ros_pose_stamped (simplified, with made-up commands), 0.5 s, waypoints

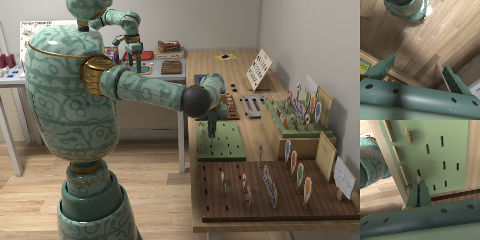R 469 -253 62, 0 -1 -100, 91 -42 0, 3. L 320 222 220, 0 0 -100, 0 100 0, 110. Base. Camera -122 -1271 748, 36 81 -47, 91 -42 -2
right_pose: {position: {x: 0.4693, y: -0.2526, z: 0.0618}, orientation: {x: 0.843, y: 0.538, z: -0.003, w: 0.004}}
right_gripper: {position: 0.0030}
left_pose: {position: {x: 0.3199, y: 0.2222, z: 0.2204}, orientation: {x: 0.000, y: -1.000, z: 0.000, w: 0.000}}
left_gripper: {position: 0.1100}
base: {forward: 0.0000, left: 0.0000, turn_left: 0.000}

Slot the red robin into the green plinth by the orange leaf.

right_pose: {position: {x: 0.4715, y: -0.2447, z: 0.0535}, orientation: {x: 0.843, y: 0.538, z: -0.001, w: 0.003}}
right_gripper: {position: 0.0000}
left_pose: {position: {x: 0.3194, y: 0.2217, z: 0.2205}, orientation: {x: 0.000, y: -1.000, z: 0.000, w: 0.000}}
base: {forward: -0.0001, left: 0.0000, turn_left: 0.000}
